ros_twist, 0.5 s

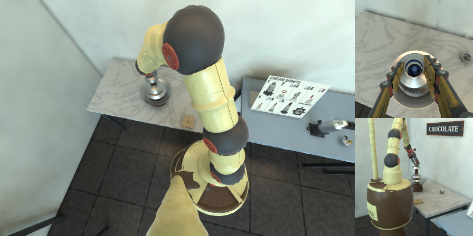R 632 365 366, 57 9 -82, 15 -99 -1, 44. Camera 34 196 1064, 36 -1 -93, -1 -100 0

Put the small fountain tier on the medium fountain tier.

twist: {linear: {x: 0.000, y: -0.001, z: -0.003}, angular: {x: 0.00, y: 0.00, z: 0.00}}
gripper: {position: 0.035}
